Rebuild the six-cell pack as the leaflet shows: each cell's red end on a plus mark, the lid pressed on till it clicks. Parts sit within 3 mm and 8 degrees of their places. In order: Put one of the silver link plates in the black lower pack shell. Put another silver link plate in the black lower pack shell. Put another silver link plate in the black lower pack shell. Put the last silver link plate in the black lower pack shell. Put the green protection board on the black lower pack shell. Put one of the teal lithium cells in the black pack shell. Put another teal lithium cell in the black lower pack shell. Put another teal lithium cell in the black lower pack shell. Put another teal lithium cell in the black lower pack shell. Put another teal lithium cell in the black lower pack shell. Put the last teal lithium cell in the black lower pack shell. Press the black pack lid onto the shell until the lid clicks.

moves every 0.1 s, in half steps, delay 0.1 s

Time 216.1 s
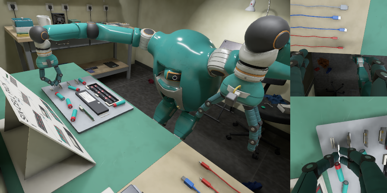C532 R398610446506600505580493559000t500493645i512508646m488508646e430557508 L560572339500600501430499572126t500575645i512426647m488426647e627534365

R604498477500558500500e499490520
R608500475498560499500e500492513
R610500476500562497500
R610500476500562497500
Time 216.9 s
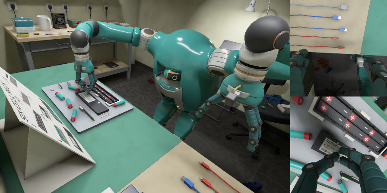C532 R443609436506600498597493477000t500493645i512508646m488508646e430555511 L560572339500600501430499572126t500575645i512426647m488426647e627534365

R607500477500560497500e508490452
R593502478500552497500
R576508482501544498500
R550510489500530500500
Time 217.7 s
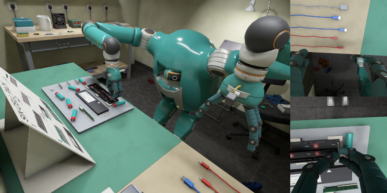C532 R473613429505600494569492428000t500493645i512508646m488508646e433554496 L560572339500600501431499572126t500575645i512426647m488426647e627534365

hold
R500500500500500500500
hold
hold
R498502499498500499500
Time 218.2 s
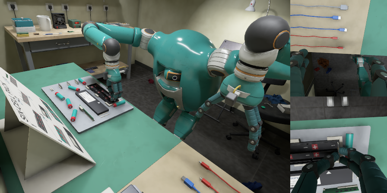C532 R473613429505600494569492428000t500493645i512508646m488508646e433555496 L560572339500600501430499572126t500575645i512426647m488426647e627534365

R496504499495500496500
R497506500
R500506500
R500506500
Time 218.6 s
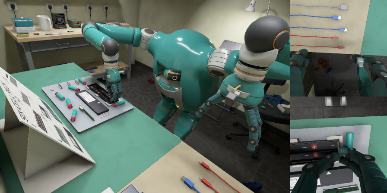C532 R473614429507599492568490428000t500493645i512508646m488508646e432556498 L560572339500600501430499572126t500575645i512426647m488426647e627534365

R500506500
R500506500
R500506500
R500506500
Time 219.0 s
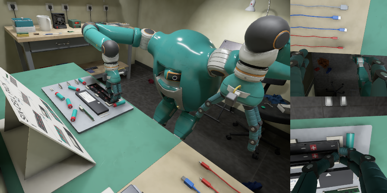C532 R473615429507599492568490428000t500493645i512508646m488508646e432556498 L560572339500600501430499572126t500575645i512426647m488426647e627534365

R500506500
hold
R500500500
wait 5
R500498500t500506498i500495498m500495498
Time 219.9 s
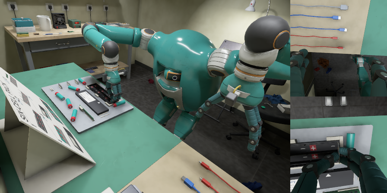C532 R473616429507599492568490428000t500494645i512508646m488508646e432557498 L560572339500600501430499572126t500575645i512426647m488426647e627534365

Rt500501500i500499500m500499500
Rt500499500i500501500m500501500
R500498500t500498499i500503500m500503500
R500490500t500497499i500504499m500504499
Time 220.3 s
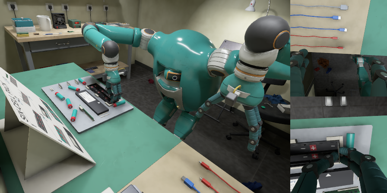C532 R473616429507599492568490428000t500492646i512509647m488509647e432557498 L560572339500600501430499572126t500575645i512426647m488426647e627534365

R500484500t500493500i500506500m500506500
R500488500i500504500m500504500
hold
hold
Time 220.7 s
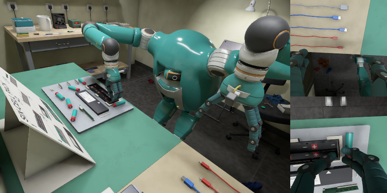C532 R473613429507599492568490428011t500486645i512514646m488514646e432555498 L560572339500600501430499572126t500575645i512426647m488426647e627534365

Rt500499500m500501500
R496498502498498499500
R484490507500490500500
R466482513500478500500
R439480520500462500500
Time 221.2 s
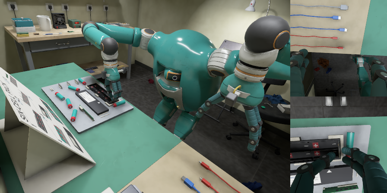C532 R472612429507599492571489430013t500484645i512514646m488515646e432555499 L560572339500600501430499572126t500575645i512426647m488426647e627534365

R415486528502448501500
R398494536502438501500
R389498538502432501500
R385502540502430501500e498498540
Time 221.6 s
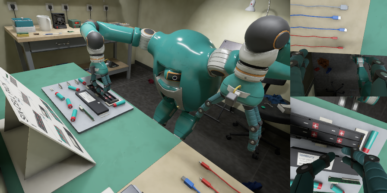C532 R455609435509599495591490459013t500484645i512514646m488515646e430555510 L560572339500600501430499572126t500575645i512426647m488426647e627534365

R386500538500428503500
R387500540500428503500
R386502541500428503500
R386500541500428503500
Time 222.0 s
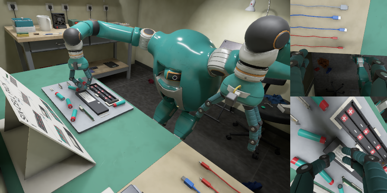C532 R430609444510600501599490510013t500484645i512514646m488515646e430555517 L560572339500600501430499572126t500575645i512426647m488426647e627534365

R390500539500430503500
R407502532499440502500
R427506526499452502500e500500497
R450512516499468504500e500496497
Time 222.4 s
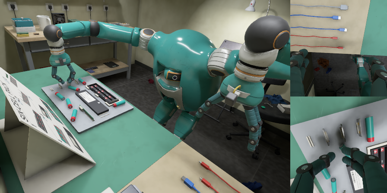C532 R407609453508600505582491556013t500484645i512514646m488515646e430557518 L560572339500600501430499572126t500575645i512426647m488426647e627534365

R472516508499482504500e500502503
R489512504499490502500
R497510500
R500504497500500500500
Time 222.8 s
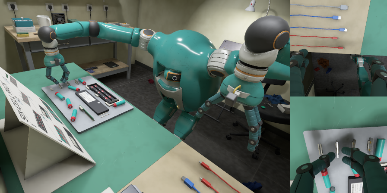C532 R400612455506600506572492569013t500484645i512514646m488515646e430557518 L560572339500600501430499572126t500575645i512426647m488426647e627535365

R501502498
hold
hold
R502508501
R502514501500502503500
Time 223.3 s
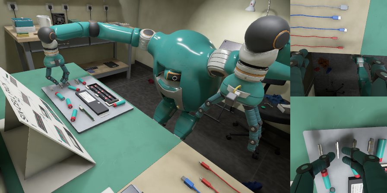C532 R400613455506600506572492569013t500484645i512514646m488515646e430557518 L560572339500600501430499572126t500575645i512426647m488426647e627535365

R500518500
R500518500t500504500i500497500m500497500
R500516500t500505500i500496500m500496500
R500510500t500505500
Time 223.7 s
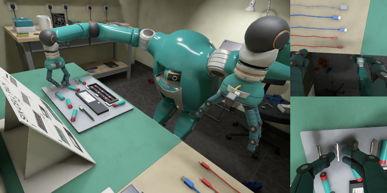C532 R400616455505600506573493568012t500485645i512514646m488515646e430559519 L560572339500600501430499572126t500575645i512426647m488426647e627535365

Rt500505500i500496500m500496500
Rt500505500i500496500m500496500
Rt500505500i500496500m500496500
Rt500501500i500496500m500496500
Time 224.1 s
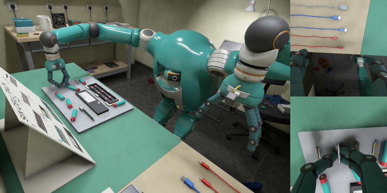C532 R400617455504600506573493568002t500491646i512509646m488510646e430559519 L560572339500600501430499572126t500575645i512426647m488426647e627535365

Ri500501500m500498500
Rt500505498i500497499m500497499
Rt500511495i500494497m500495497
R500490500t500514493i500491496m500492496
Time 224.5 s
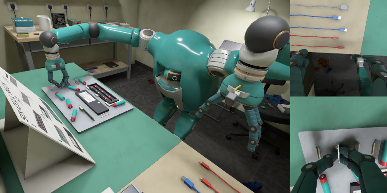C532 R400617455505600506573493568000t500491646i512509647m488508647e430559519 L560572339500600501431499572126t500575645i512426647m488426647e627535365

R503480500500502500500t500512494
R515466497500512500500
R533460494500524500500
R560470487500544500500
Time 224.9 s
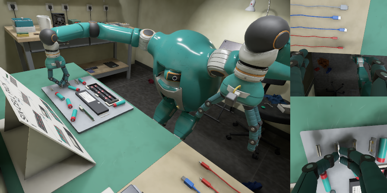C532 R401613455505600505575493566000t500493645i512508646m488508646e430558519 L560572339500600501431499572126t500575645i512426647m488426647e627535365

R585488482500562497500
R601498477500574497500e501490511
R611500475498582499500e502488510
R614498474500586500500e502488501
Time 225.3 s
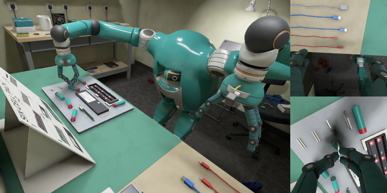C532 R418610451507600502595493529000t500493645i512508646m488508646e430555522 L560572339500600501431499572126t500575645i512426647m488426647e627535365

R616498476500586497500
R614502474500584497500
R608500475498582499500
R595502479498572499500
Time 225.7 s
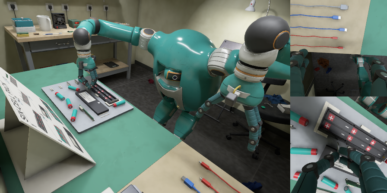C532 R443610445507600498594493468000t500493645i512508646m488508646e430554521 L560572339500600501430499572126t500575645i512426647m488426647e627534365

R578506484500558497500
R551512488501540498500
R529518493500522500500
R513516497498510499500e500500497
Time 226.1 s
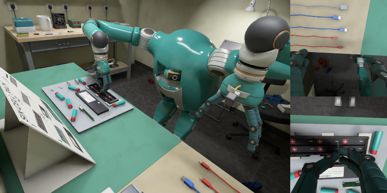C532 R460611442505600495572493431000t500493645i512508646m488508646e430554514 L560572339500600501430499572126t500575645i512426647m488426647e627534365

R503510500
R500504500
hold
hold
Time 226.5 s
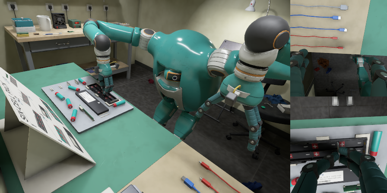C532 R461613441505600494569492428000t500493645i512508646m488508646e430554514 L560572339500600501431499572126t500575645i512426647m488426647e627534365

hold
R499500502498500499500
R499504502497502495500
R499506502495502493500
R499506502
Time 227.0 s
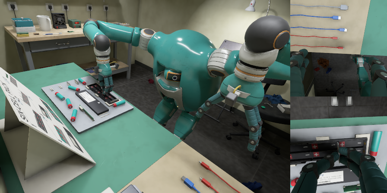C532 R461614441507600493568490428000t500493645i512508646m488508646e430555515 L560572339500600501430499572126t500575645i512426647m488426647e627534365

R500506500498500499500
hold
R500504500
R500506500
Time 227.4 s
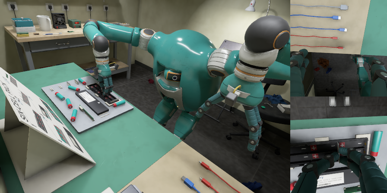C532 R461615441508599491568488428000t500493645i512508646m488508646e430556516 L560572339500600501430499572126t500575645i512426647m488426647e627534365

R500506500
R500506500
R500506500
R500500500
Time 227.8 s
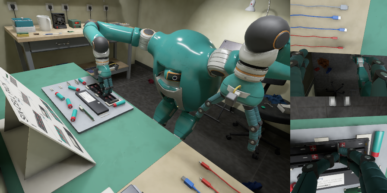C532 R461616441508599491568488428000t500493645i512508646m488508646e430556516 L560572339500600501430499572126t500575645i512426647m488426647e627534365

hold
hold
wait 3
Rt500509496
R500498500t500504499i500496499m500496499
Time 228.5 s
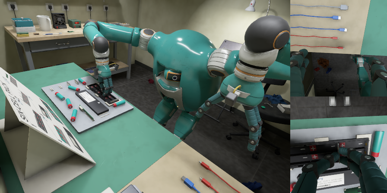C532 R461616441508599491568488428000t500493645i512508646m488508646e430556516 L560572339500600501430499572126t500575645i512426647m488426647e627534365

Rt500499500i500501500m500501500
R500498500t500498500i500502500m500502500
R500490500t500497500i500503500m500503500
R500482500t500497500i500504500m500504500
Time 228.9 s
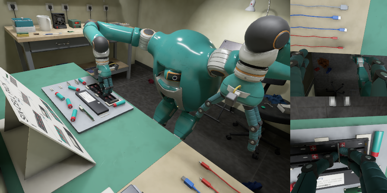C532 R461615441508599491568488428001t500491646i512509646m488509646e430556516 L560572339500600501430499572126t500575645i512426647m488426647e627534365

Rt500494500i500505500m500505500
R500496500
Rt500496500
Rt500498500
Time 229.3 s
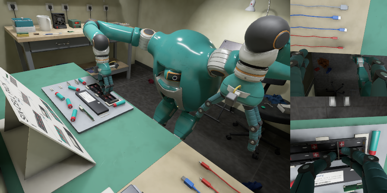C532 R461613441508599491568488428011t500486646i512514646m488514646e430555516 L560572339500600501430499572126t500575645i512426647m488426647e627534365

R497498500500498500500
R486490504500488500500t500499500
R470480512500474500500
R447482521502456501500
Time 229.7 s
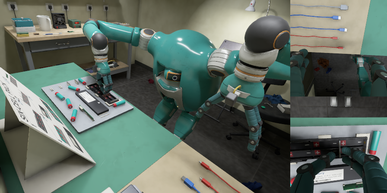C532 R459612442509599492572488432013t500484646i512515646m488515646e430555517 L560572339500600501430499572126t500575645i512426647m488426647e627534365

R426488530502440501500
R411494533502426501500
R403498537502416504500
R400500540502414504500e502498523
